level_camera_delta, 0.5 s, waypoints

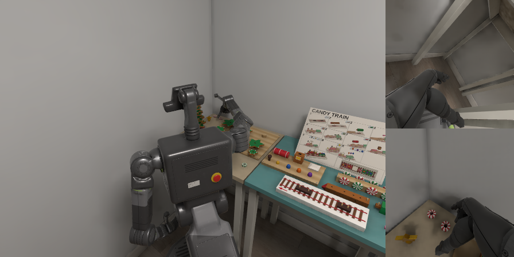R 190 769 1591, -36 91 18, 47 1 88, 70, tips 15 -11 123, 15 103 125, 6 44 74, -10 40 66, -21 39 60. L -81 1177 915, 96 22 15, 22 -33 -92, 96, tips 15 12 123, 21 -106 124, 4 -106 125, -13 -107 122, -28 -104 102. Base. Camera 1670, -3 49 87, 100 6 0

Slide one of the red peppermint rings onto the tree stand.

R501505506501502499500t500500500i500501500m500500499r500500500l500500500 L500500500 B500500500
